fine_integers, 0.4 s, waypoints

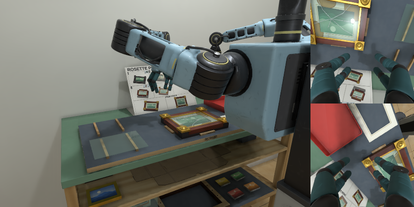R 500 -145 192, 0 0 -100, -85 52 0, 54, tips 19 -35 131, 19 35 131, -19 35 131, -19 -35 131. L 517 151 196, -1 1 -100, -13 99 1, 54, tips 19 35 131, 19 -35 131, -19 -35 131, -19 35 131. Base. Camera -309 548 416, 87 -38 -31, -41 -91 -2
50016,-14525,19195,15386,-27346,-36,5374,1858,-3508,13106,1857,3486,13134,-1857,3484,13134,-1857,-3484,13133,51662,15148,19564,2117,-31297,-89,5447,1857,3525,13118,1857,-3542,13130,-1857,-3545,13130,-1857,3540,13130,0,0,0

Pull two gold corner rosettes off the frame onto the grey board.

50215,-11381,14432,19060,-24981,-83,5384,1858,-3541,13123,1857,3521,13136,-1857,3522,13136,-1857,-3522,13136,51078,14464,15397,-9369,-29959,-102,5468,1857,3598,13141,1857,-3603,13084,-1857,-3604,13084,-1857,3600,13084,22,18,4
